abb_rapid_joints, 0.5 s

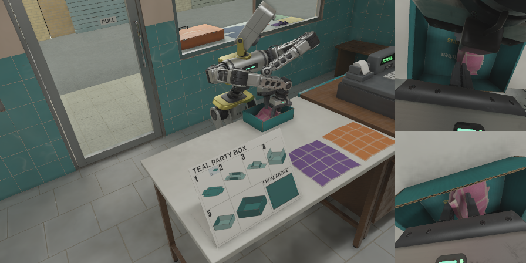R joints 106 9 -112 99 -70 80 83, 353 -18 873, -14 -17 -98, 2 -99 17, 26. L joints 119 11 -110 134 83 -60 125, 282 -12 905, 26 -16 -95, 1 -99 17, 2. Torso joints 348. Base. Camera 1422 -1055 1732, -76 37 -54, 50 86 -10
T_ROB_R: MoveAbsJ [105.6,9.0,-111.6,99.2,-69.8,80.0,82.7], vmax, fine, tool0;
T_ROB_R: g_MoveTo 25.6;
T_ROB_L: MoveAbsJ [119.1,11.4,-110.4,133.6,82.5,-60.1,125.5], vmax, fine, tool0;
T_ROB_L: g_MoveTo 2.4;
Set_torso [347.5];
Set_base [0.0,0.0,0.0];

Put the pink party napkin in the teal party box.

T_ROB_R: MoveAbsJ [105.7,2.5,-110.3,93.1,-67.3,80.9,83.0], vmax, fine, tool0;
T_ROB_L: MoveAbsJ [116.4,14.6,-115.8,137.3,74.4,-58.9,128.0], vmax, fine, tool0;
T_ROB_L: g_MoveTo 0.0;
